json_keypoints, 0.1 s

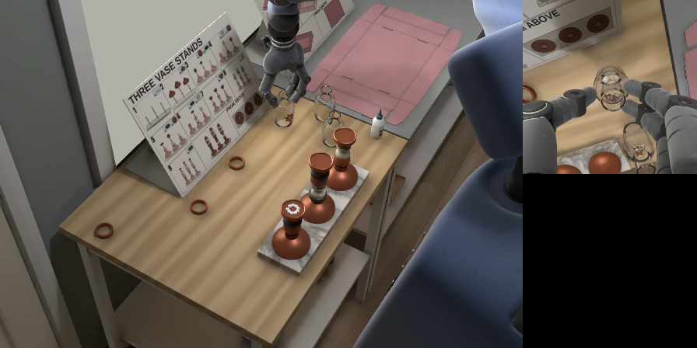R 859 -342 111, -1 -3 -100, -14 -99 3, 34, tips 0 -29 176, 15 27 178, -15 27 178. Base. Camera -178 660 1399, 50 -45 -74, -66 -75 1
{"arm": {"points": [860.5, -338.6, 230.9, 862.6, -315.8, 110.1, 855.0, -368.9, 111.8], "thumb": [0.0, -29.2, 176.4], "index": [15.2, 26.7, 177.9], "middle": [-15.2, 27.1, 178.2]}, "base": [0.0, 0.0, 0.000]}

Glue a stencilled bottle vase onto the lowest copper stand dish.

{"arm": {"points": [860.5, -338.6, 230.9, 862.1, -319.5, 110.2, 855.5, -365.1, 111.7], "thumb": [0.0, -25.4, 176.3], "index": [15.2, 21.9, 177.9], "middle": [-15.2, 22.3, 178.2]}}
